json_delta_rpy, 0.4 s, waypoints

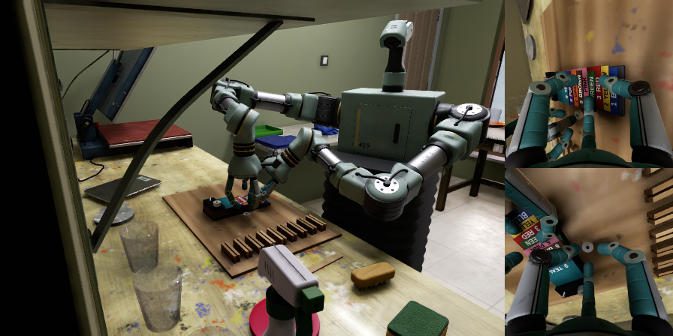R 475 -234 56, -3 1 -100, 97 25 -3, 31, tips 0 -23 147, 20 12 147, -21 11 147. L 386 -286 46, 42 -58 -70, -89 -11 -45, 36, tips 0 25 146, 23 -13 146, -23 -13 146. Base. Camera 1116 298 445, -74 -59 -32, -62 78 -1

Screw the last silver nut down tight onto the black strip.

{"right": {"position": {"x": 0.5, "y": 0.6, "z": -17.0}, "rotation": {"roll": 0.0, "pitch": 0.1, "yaw": -0.1}, "thumb": {"thumb_x": 0.0, "thumb_y": -0.1, "thumb_z": 0.0}, "index": {"index_x": 0.1, "index_y": 0.1, "index_z": 0.0}, "middle": {"middle_x": -0.2, "middle_y": 0.0, "middle_z": 0.0}}, "left": {"position": {"x": 1.3, "y": 0.2, "z": -9.4}, "rotation": {"roll": 0.6, "pitch": 0.2, "yaw": 0.2}, "grip": 0.33, "thumb": {"thumb_x": 0.0, "thumb_y": 8.4, "thumb_z": 2.8}, "index": {"index_x": 0.3, "index_y": -0.2, "index_z": 0.1}, "middle": {"middle_x": -8.8, "middle_y": 3.3, "middle_z": 1.4}}, "base": {"forward": 0.1, "left": 0.1, "turn_left": 0.0}}
